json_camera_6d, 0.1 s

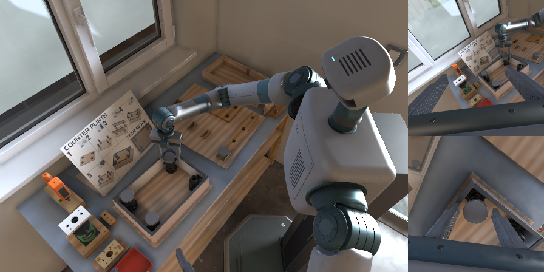R -157 94 1303, -1 63 78, 98 15 -11, 72. L -118 280 618, -41 -39 83, 91 -14 38, 128. Base. Camera 1205, 0 -62 -78
{"right": {"position": [-0.157, 0.094, 1.303], "rotation": [0.184, -0.766, 0.616, 0.983, 0.148, -0.109], "gripper": 0.072}, "left": {"position": [-0.118, 0.280, 0.618], "rotation": [0.028, -0.912, -0.410, 0.912, -0.144, 0.383], "gripper": 0.128}, "base": [0.000, 0.000, 0.000]}

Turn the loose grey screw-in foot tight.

{"right": {"position": [-0.157, 0.093, 1.303], "rotation": [-0.163, -0.770, 0.617, 0.987, -0.124, 0.106], "gripper": 0.072}, "left": {"position": [-0.118, 0.280, 0.618], "rotation": [0.029, -0.912, -0.410, 0.912, -0.143, 0.384], "gripper": 0.128}, "base": [0.000, 0.000, 0.000]}
